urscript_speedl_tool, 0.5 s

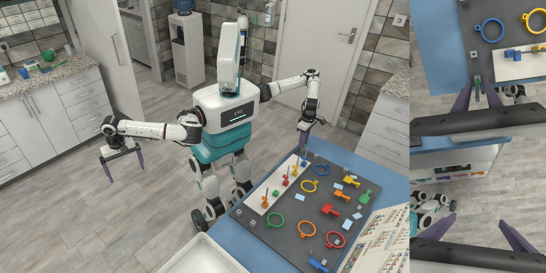R -378 845 786, 0 100 0, -87 0 -50, 128. L 504 1012 1118, 2 100 -2, -70 0 -71, 36. Base. Camera 1079, -3 64 77, 100 5 0

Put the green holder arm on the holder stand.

speedl(in_tool([0.000, 0.000, 0.000, 0.00, 0.00, 0.00]), a=5) # right
rq_move(0) # right
speedl(in_tool([0.000, 0.000, 0.000, 0.00, 0.00, 0.00]), a=5) # left
rq_move(255) # left
set_base([0.000, 0.000, 0.000])
